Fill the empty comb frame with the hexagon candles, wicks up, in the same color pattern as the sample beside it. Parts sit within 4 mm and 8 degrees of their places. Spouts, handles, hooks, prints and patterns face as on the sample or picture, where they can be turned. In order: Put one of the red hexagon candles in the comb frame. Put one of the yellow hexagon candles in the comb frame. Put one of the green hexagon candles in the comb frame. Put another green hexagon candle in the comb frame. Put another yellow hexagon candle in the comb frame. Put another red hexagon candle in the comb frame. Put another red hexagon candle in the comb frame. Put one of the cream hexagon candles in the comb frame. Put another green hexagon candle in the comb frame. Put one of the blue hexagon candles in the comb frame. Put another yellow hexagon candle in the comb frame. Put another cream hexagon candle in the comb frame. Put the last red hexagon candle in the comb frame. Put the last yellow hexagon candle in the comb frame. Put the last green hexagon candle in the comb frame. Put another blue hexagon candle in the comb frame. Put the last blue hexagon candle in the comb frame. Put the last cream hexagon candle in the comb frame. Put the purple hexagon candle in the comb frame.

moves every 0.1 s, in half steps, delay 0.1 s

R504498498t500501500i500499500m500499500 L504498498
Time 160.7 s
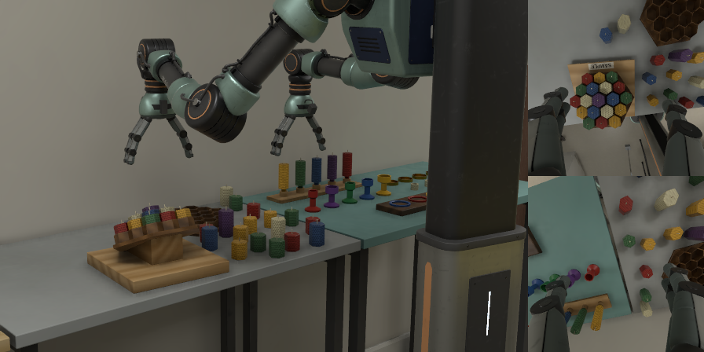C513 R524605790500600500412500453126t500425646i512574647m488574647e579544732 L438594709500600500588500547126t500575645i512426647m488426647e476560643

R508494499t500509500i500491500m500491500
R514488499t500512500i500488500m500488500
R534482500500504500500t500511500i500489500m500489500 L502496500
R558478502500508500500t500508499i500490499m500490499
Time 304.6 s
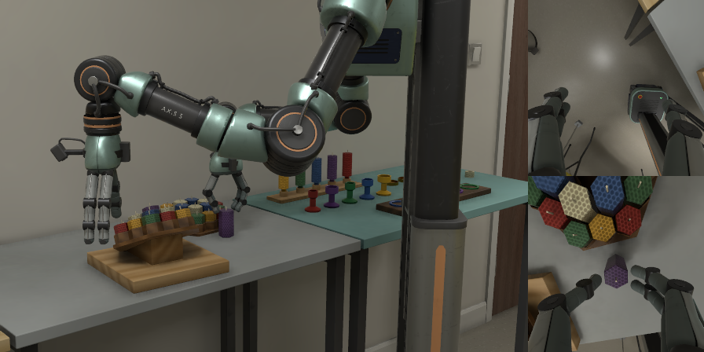C513 R475637750500600500587500550039t500472645i512528646m488528646e555573753 L435594566500600500503500600126t500575645i512426647m488426647e511560565

R502508500t500504500i500496500m500496500
Rt500504500i500495500m500496500
R502496502t500506498i500496499m500496499
R500488502t500513496i500491498m500491498
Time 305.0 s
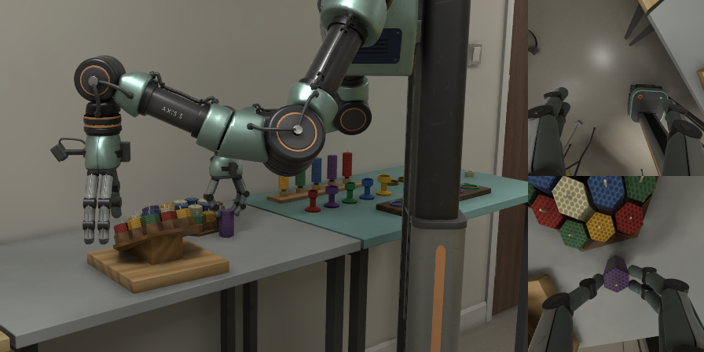C513 R475639750500600500587500550032t500475646i512525647m488524646e555574751 L435594566500600500503500600126t500575645i512426647m488426647e511560565

R500472502t500519493i500486496m500486496
R496456506t500517494m500487496
R485440517500496500500m500487496
R472428532500492500500t500514495i500488496m500488496
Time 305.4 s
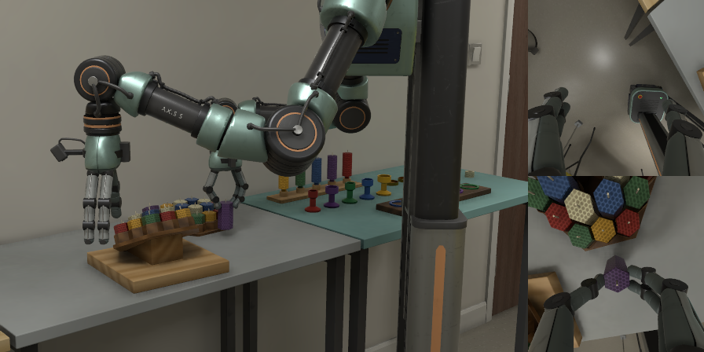C513 R475634751500600500587500550028t500478645i512523646m488523646e555573754 L435594566500600500503500600126t500575645i512426647m488426647e511560565

R457430551498488500500t500513496i500489497m500489497
R444440564498486500500t500512496m500490497
R435456573500484500500i500490497
R437476571500484500500t500511496m500491497
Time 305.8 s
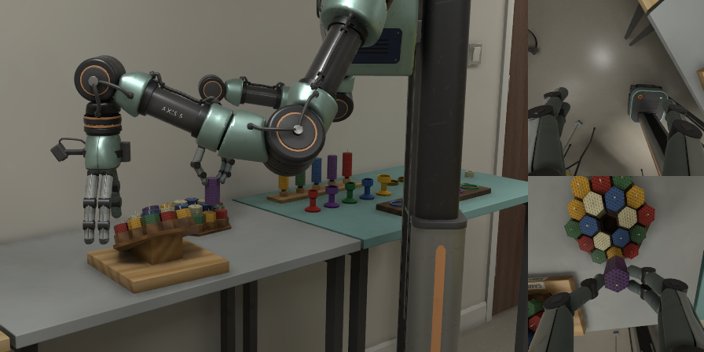C513 R464619762500600500582500558028t500478645i512523646m488523646e545567766 L435594566500600500503500600126t500575645i512426647m488426647e511560565

R444496562500486500500m500491498
R457512549500488500500t500511497
R476520530
R489518515502496502500
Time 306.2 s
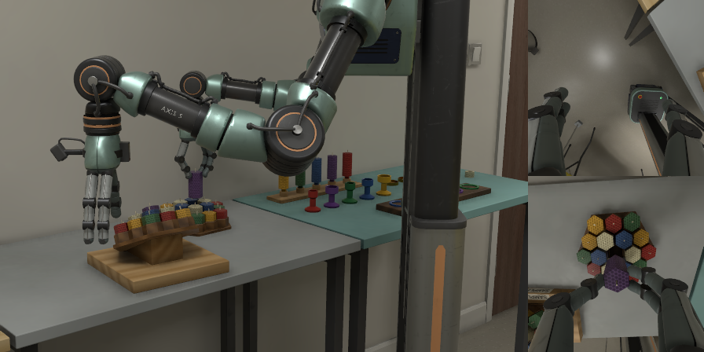C513 R454618773501600499576500565029t500477645i512523646m488523646e533564769 L435594566500600500503500600126t500575645i512426647m488426647e511560565

R496510506t500509497i500493498m500493498
Rt500507498i500494499m500495499
R502500500i500495499
hold
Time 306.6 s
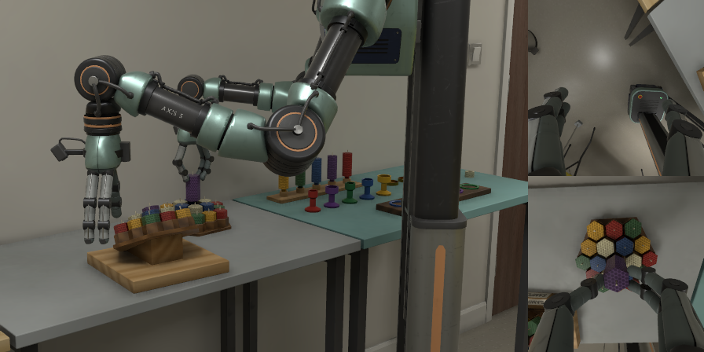C513 R452621776500600500575500566029t500477645i512524647m488523647e531564768 L435594566500600500503500600126t500575645i512426647m488426647e511560565

hold
Rt500506498
hold
R504500498500502500500
R504504498500504500500
R504514500500504500500
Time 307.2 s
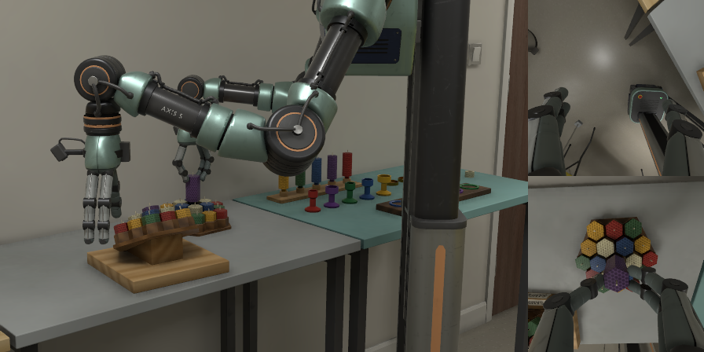C513 R452622776500600500575500566030t500477645i512524647m488523647e531565768 L435594566500600500503500600126t500575645i512426647m488426647e511560565

R504524500
R504530500
R502532500
R502532500
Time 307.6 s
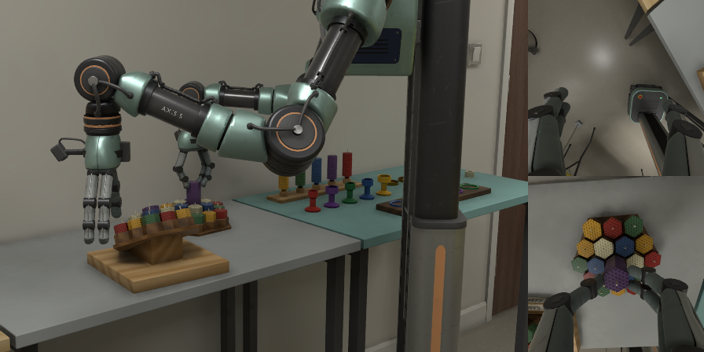C513 R452626775500600500576500565030t500477645i512524647m488523647e532566766 L435594566500600500503500600126t500575645i512426647m488426647e511560565

R502530500
R502530500
R502528500
R502518500
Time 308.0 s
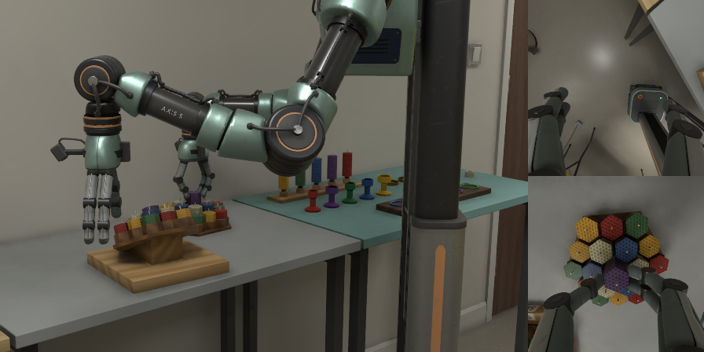C513 R452634775500600500576500565030t500477645i512524647m488523647e531567764 L435594566500600500503500600126t500575645i512426647m488426647e511560565

R502510500
Rt500507498i500494498
Rt500509497i500493498m500494498
Rt500510497i500492498m500492498
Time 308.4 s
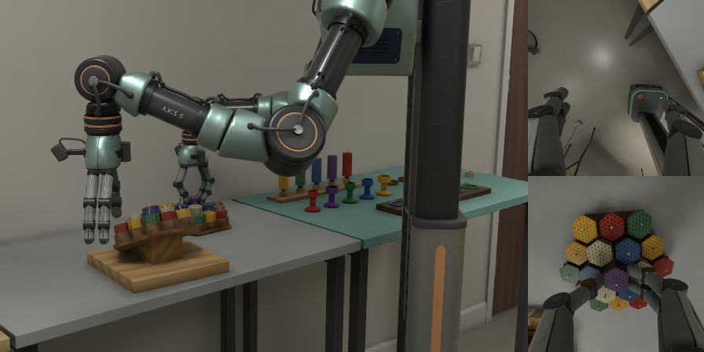C513 R452636775500600500576500565029t500477645i512523646m488523646e530568762 L435594566500600500503500600126t500575645i512426647m488426647e511560565

Rt500511497
Rt500508497i500493498m500493498
Rt500503499i500498499m500498499
R502500500t500499500i500501500m500501500
R502498500t500498500i500502500m500502500
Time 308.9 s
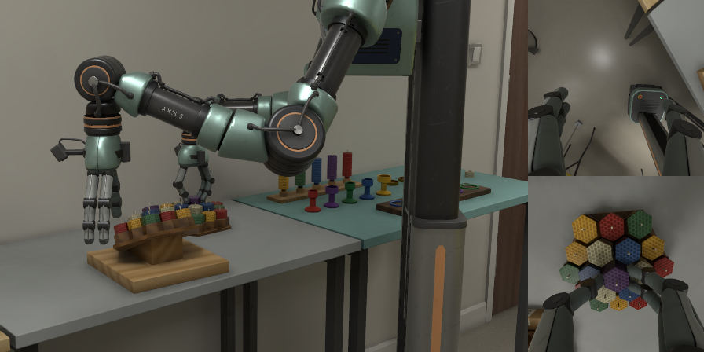C513 R452636775500600500576500565029t500477645i512523646m488523646e530568762 L435594566500600500503500600126t500575645i512426647m488426647e511560565

R504490500t500496500i500503500m500503500
R506472498i500503500m500503500
R510456493t500496500i500504500m500504500
R524450476t500488500i500512500m500512500
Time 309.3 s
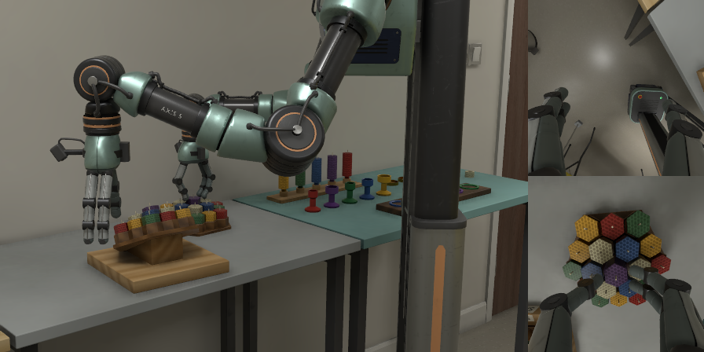C513 R452632775500600500576500565037t500473645i512527646m488527646e531567763 L435594566500600500503500600126t500575645i512426647m488426647e511560565

R539452457
R554466438t500491500i500508500
R565482423
R570494415
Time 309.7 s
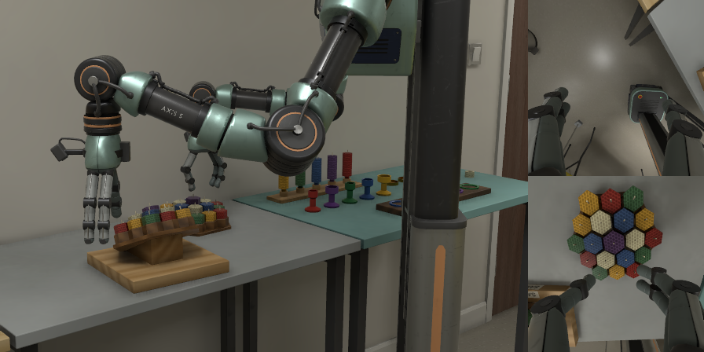C513 R461624765500600500576500565058t500462645i512537646m488537646e540568765 L435594566500600500503500600126t500575645i512426647m488426647e511560565

R572498417
R569500419
R563500427
R546498445
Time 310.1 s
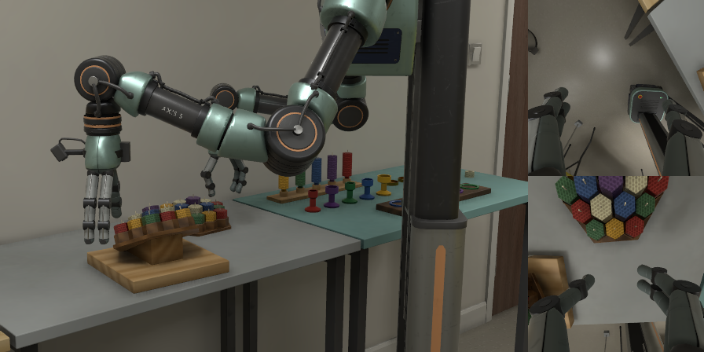C513 R476624747500600500576500565059t500461645i512537646m488538646e553572756 L435594566500600500503500600126t500575645i512426647m488426647e511560565

R532498466
R515500485
R506500496
hold
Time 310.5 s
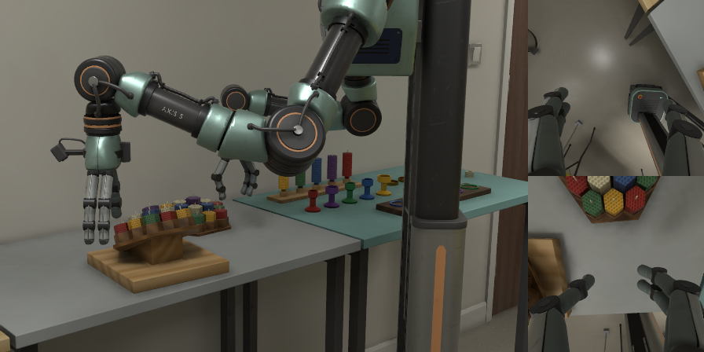C513 R481624741500600500576500565059t500461645i512537646m488538646e560574748 L435594566500600500503500600126t500575645i512426647m488426647e511560565

hold
hold
hold
hold
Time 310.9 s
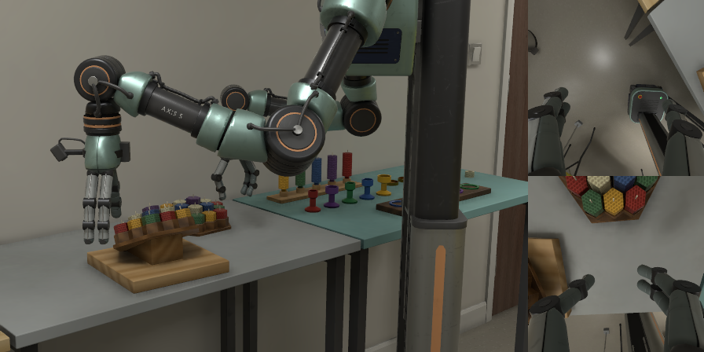C513 R481624741500600500576500565059t500461645i512537646m488538646e560574748 L435594566500600500503500600126t500575645i512426647m488426647e511560565

hold
hold
hold
hold
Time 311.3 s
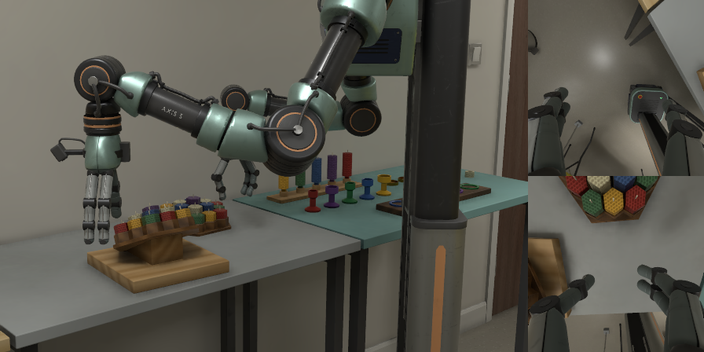C513 R481624741500600500576500565059t500461645i512537646m488538646e560574748 L435594566500600500503500600126t500575645i512426647m488426647e511560565

done
